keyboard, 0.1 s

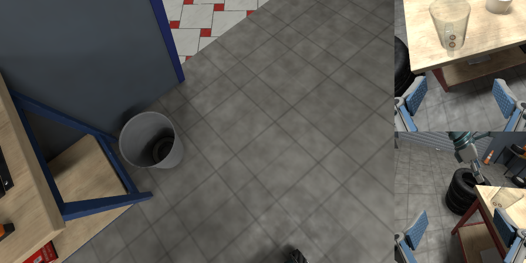R 552 221 -1175, 92 35 20, 34 -39 -86, 96. L 839 288 -1190, 25 62 -74, -95 0 -32, 96. Base. Camera 842, -10 95 30, 99 10 0

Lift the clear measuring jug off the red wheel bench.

B 11 2 0.9
